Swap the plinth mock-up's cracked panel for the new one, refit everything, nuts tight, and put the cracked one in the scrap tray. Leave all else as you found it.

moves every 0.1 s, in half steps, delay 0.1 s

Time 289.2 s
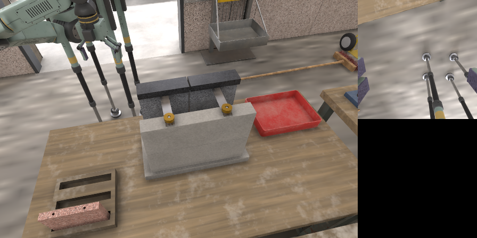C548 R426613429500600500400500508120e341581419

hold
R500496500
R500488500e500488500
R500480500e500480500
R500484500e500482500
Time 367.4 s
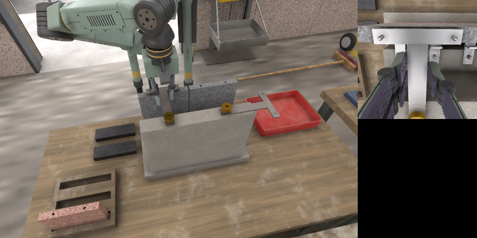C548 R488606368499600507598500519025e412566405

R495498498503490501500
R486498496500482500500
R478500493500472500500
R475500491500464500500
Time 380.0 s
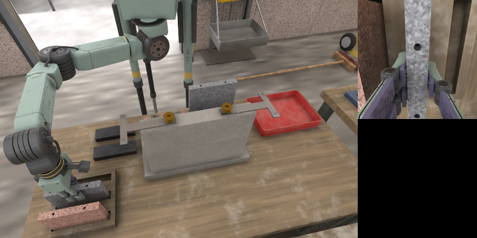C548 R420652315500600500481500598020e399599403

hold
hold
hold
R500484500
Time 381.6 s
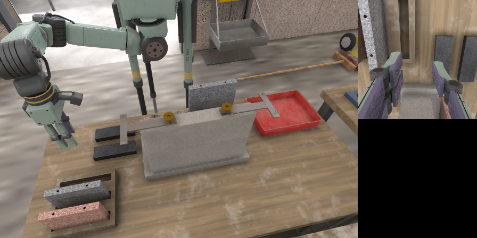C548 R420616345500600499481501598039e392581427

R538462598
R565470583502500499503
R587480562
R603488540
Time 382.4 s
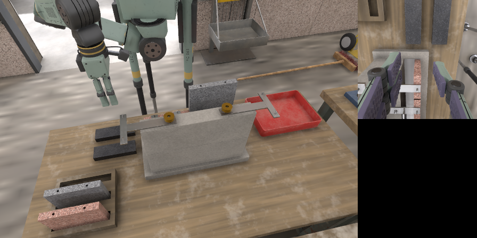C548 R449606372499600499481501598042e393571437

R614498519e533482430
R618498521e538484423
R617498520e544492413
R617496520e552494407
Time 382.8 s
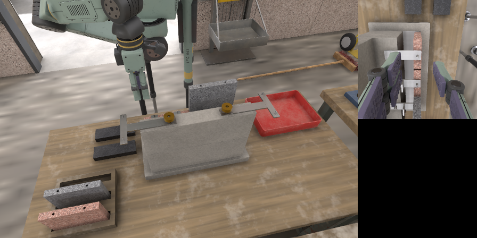C548 R473605376499600500481500598042e400568423

R615496521e561502402
R615496521e572504401
R615496521e583504404
R615496521e592504408
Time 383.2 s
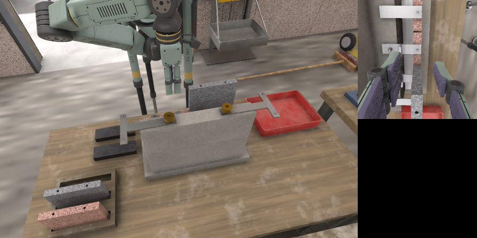C548 R497605381499600500481500598042e413567404

R612498520e599508414
R602498518e596508429
R584498514e579496456
R555498509
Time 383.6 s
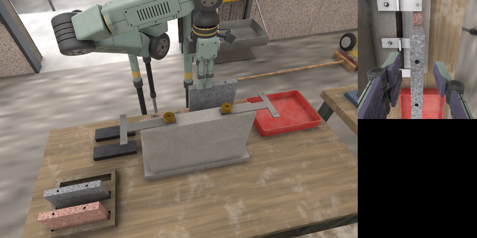C548 R520604385499600500481500598042e433567386

hold
R504500500
hold
hold
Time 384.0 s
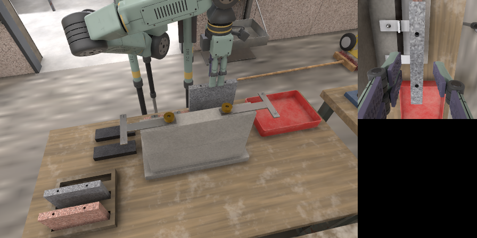C548 R527604386500600500481500598042e440566384

hold
hold
R499502498
hold
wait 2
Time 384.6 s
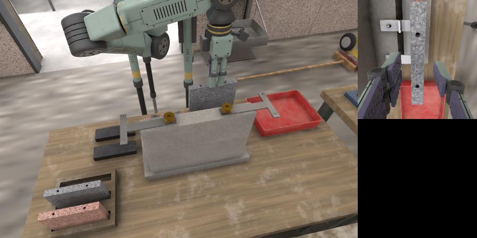C548 R527604386500600500481500598042e439566384

R498518501
R498536501
R500548500
R500548500
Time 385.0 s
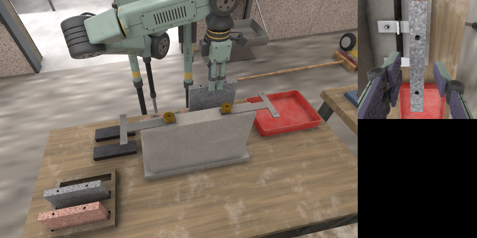C548 R526609386500600500481500598042e439568383

R500544500
R500538500
R500522500
hold
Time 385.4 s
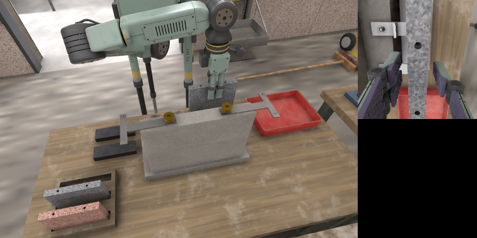C548 R527617386500600500481500598042e438571382

hold
R500500500502500499460
R500500500502500499460
R499500498500500500460
R500498500500500500462
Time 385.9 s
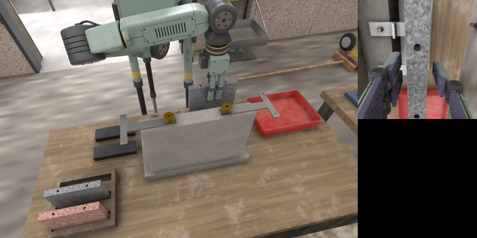C548 R526618386500600500481500598038e437572382

hold
R500500500
hold
hold
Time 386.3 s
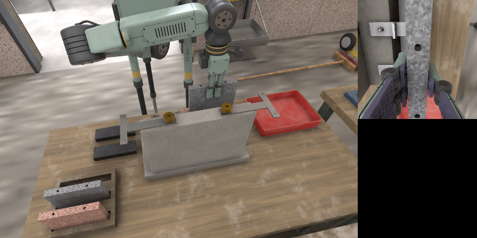C548 R526618386500600501481500598020e437572382

hold
hold
R500482500
R495464498
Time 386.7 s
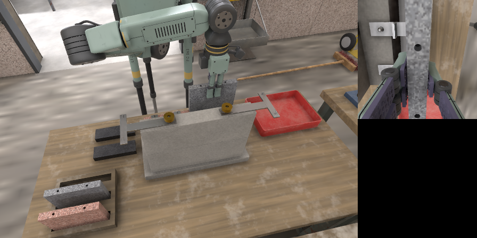C548 R526618386500600501481500598020e437572382

R476462497
R451476492
R420486486
R399490481
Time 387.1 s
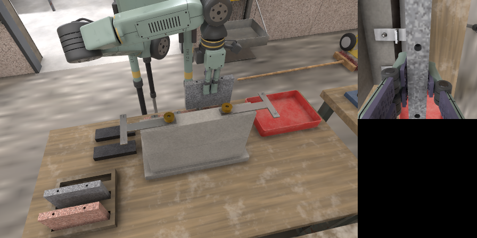C548 R521613385500600500481500598020e433571384

R388492480
R386494481
R385494479e411520576
R385494479e416496599
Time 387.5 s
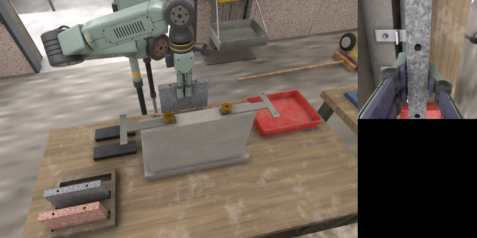C548 R499612381501600500481500598020e414580393

R383494480e425490606
R386494481e438490605
R385494479e450488606
R388494480e460494596
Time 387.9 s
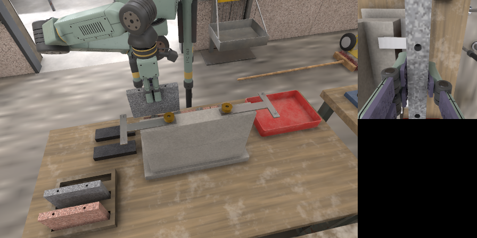C548 R475612376501600501481500598020e398580413

R385494479e468494589
R385494479e475496581
R385494479e481504567
R386494477e490494562
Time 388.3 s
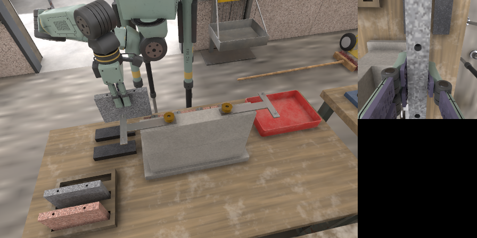C548 R452612372501600501481500598020e390580432

R387496467e494494544
R394498454e495504516
R411502434
R432506414
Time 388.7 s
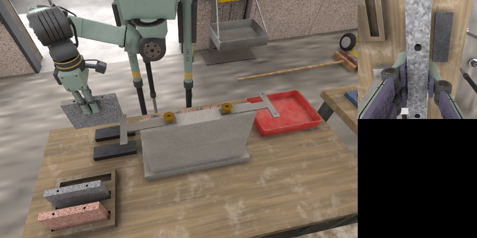C548 R429613365501600501481500598020e388581441

R458508395
R476512386
R488516391
R493524406
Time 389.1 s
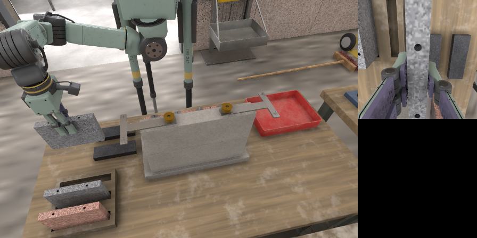C548 R418616346501600501481499598020e391583427

R498544436496500502500
R500566462
R503580485
R504584495
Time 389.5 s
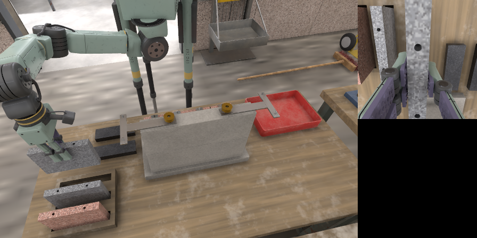C548 R416626332500600500481500598020e394587416

R504578500
R503562501
R502530499
hold
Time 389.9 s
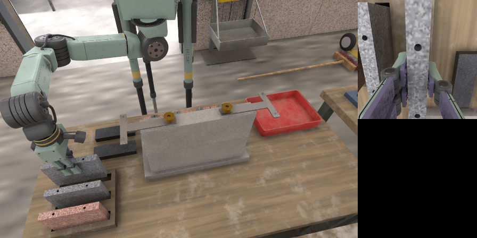C548 R417643331500600500481500598020e391596417

hold
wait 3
R501492502
hold
hold
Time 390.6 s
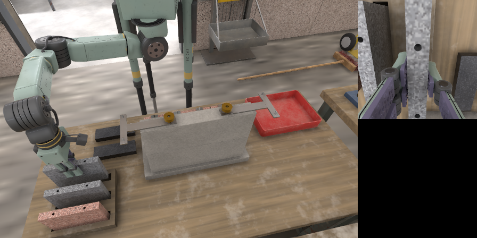C548 R417644331500600500481500598020e391596417

hold
R501506502
R501516502
R501520502
R500516500
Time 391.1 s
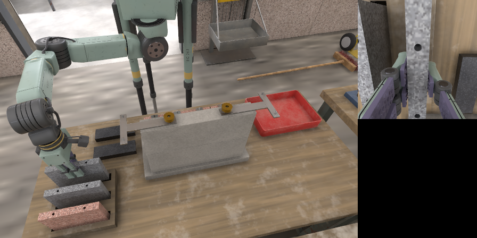C548 R417647331500600500481500598020e391597417

R500518500
R500520500
R501512502
hold
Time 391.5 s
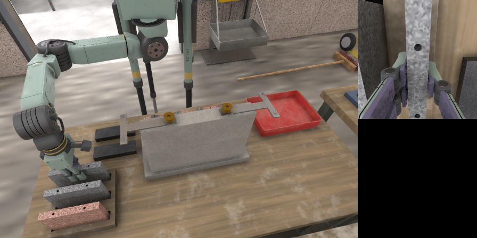C548 R417652331500600500481500598020e390600417

hold
R501502502502500499519
hold
hold
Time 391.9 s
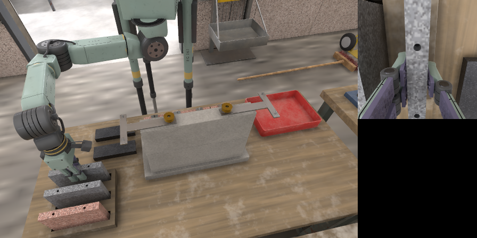C548 R417652331500600500481500598023e390600417

hold
hold
hold
R500484500
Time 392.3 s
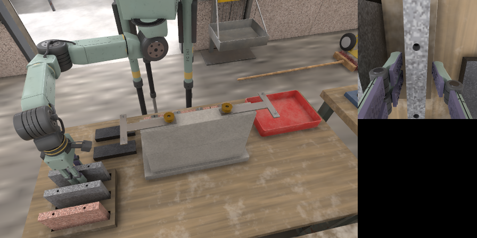C548 R417652331500600500481500598039e390600417

R499454498
R500422500
R501406502
R502410517
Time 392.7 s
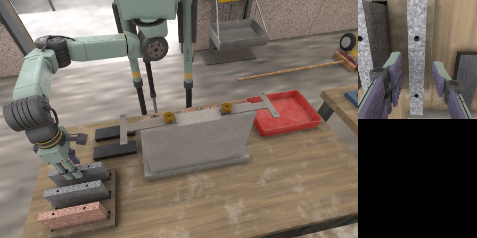C548 R417641331500600500481500598039e391596417

R505426543
R508446570
R509468590
R518482602e483462595
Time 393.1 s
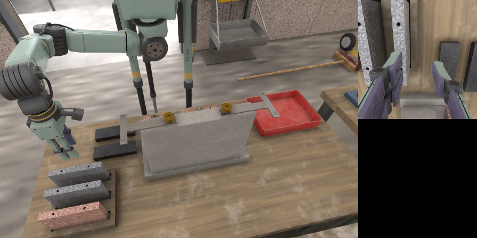C548 R418627342500600500481500598039e391588423

R529488607e490458596
R551490595
R573494579
R594498554502500499500
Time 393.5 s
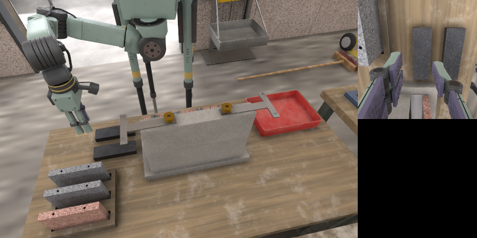C548 R426625362500600500481500598039e388582441

R606500530e508492468
R616502513
R616504506
R618504505500500500477
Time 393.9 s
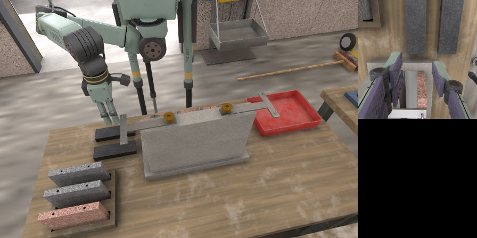C548 R447625368499600500481500598039e389579438

R615504507e529486423
R616504506501500497500e532502411
R616504506e541502406
R612504506e546508403
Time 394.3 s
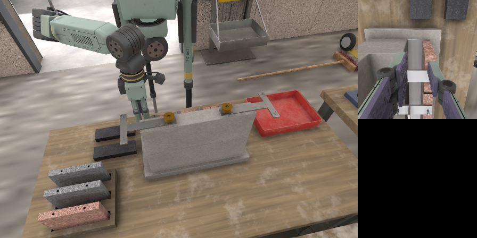C548 R471625370499600500481500598023e396576422

R612502506e556506405
R602502505e557518406
R583502503e552512427
R556502502e536504456
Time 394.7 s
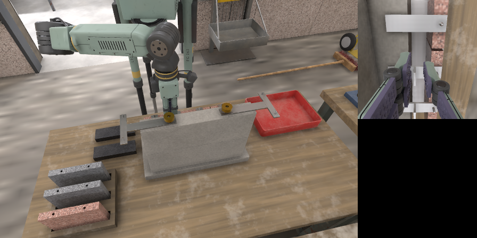C548 R493626371499600501481499598016e407577402

R526502502e517498482
hold
hold
hold
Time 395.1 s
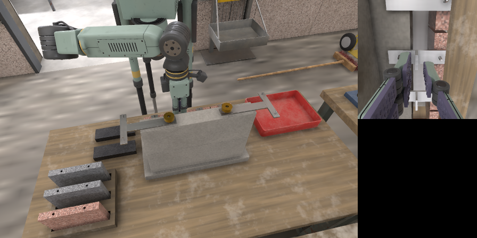C548 R498626371500600501482499598016e412577396

hold
hold
R499500498
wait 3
R500516500
R500532500
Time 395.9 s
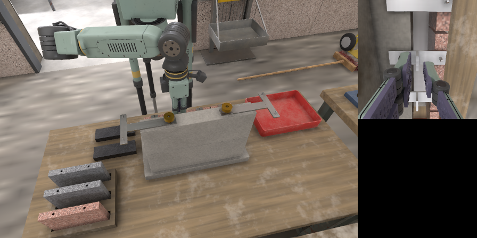C548 R498626371500600500481500598016e412577396

R500540500
R502532499
R500518500
R500506500
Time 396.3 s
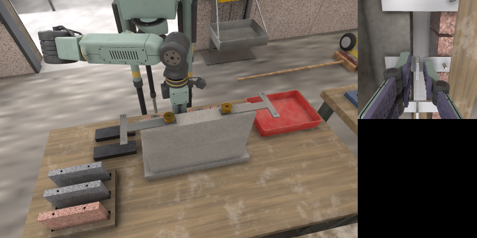C548 R498633371500600501482500598016e411580395

hold
R500500500498500501484
hold
R500500500500500500500
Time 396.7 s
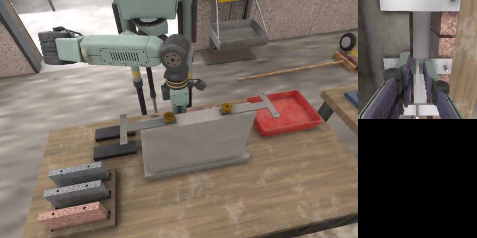C548 R498634371500600500481500598014e411580395

hold
R500500500
hold
hold
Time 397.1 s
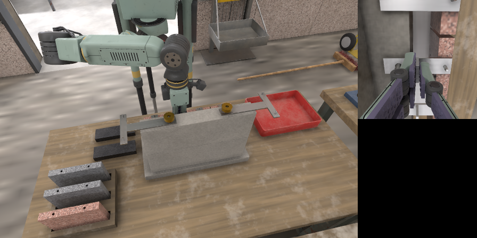C548 R498634371500600500481500598003e411580395

hold
hold
hold
R500474500
R502446499
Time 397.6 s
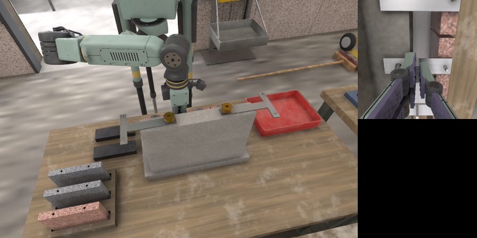C548 R498634371500600500481500598003e411580395

R504418498
R504402495
R504396495
R503402494
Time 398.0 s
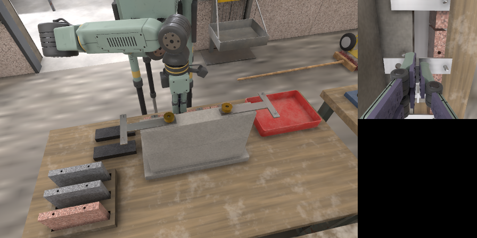C548 R499619371500600500481500598003e414574397

R507426487
R509452475
R514478450
R519496429
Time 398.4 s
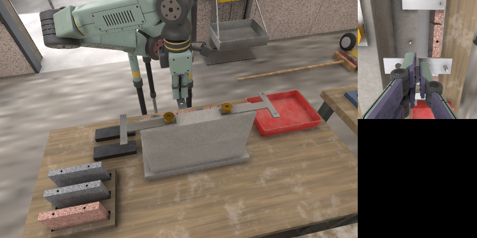C548 R500603368500600500481500598003e418568397

R520506422
R519508429
R513514452
R506520477
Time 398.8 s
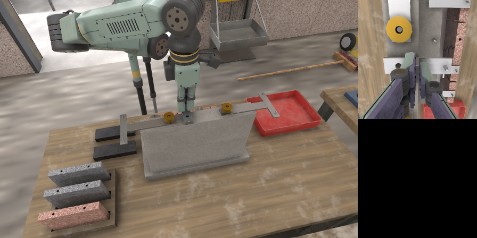C548 R504603353500600501481499598003e426568390

R501516493
hold
hold
R500502500500500500510
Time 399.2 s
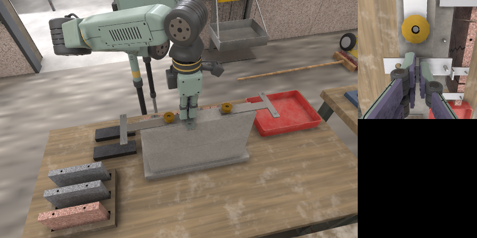C548 R505605350500600500481500598003e427569388

hold
hold
hold
hold
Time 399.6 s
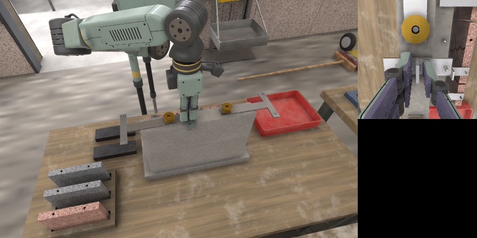C548 R505606350500600500481500598016e427570388

hold
R500488500
R500468500
R506460511
R514472527
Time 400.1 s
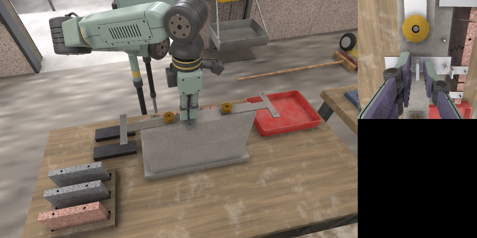C548 R505603350500600500481500598016e428568389

R528488549
R543496572e512506489
R550500586e515508485
R548508586
